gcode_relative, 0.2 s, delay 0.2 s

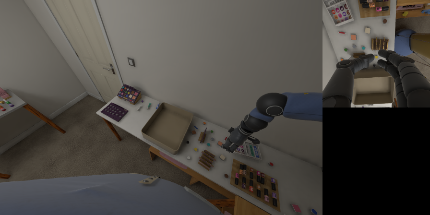R 507 -283 307, 0 0 -100, -95 32 0, 8, tips 0 -16 176, 15 14 178, -15 14 178. Base. Camera 130 17 967, 61 22 -76, 33 -95 -1

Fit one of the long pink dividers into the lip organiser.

G91 G1 X-0.2 Y-0.1 Z-16.5 A0.0 B0.0 C0.0 S8.1
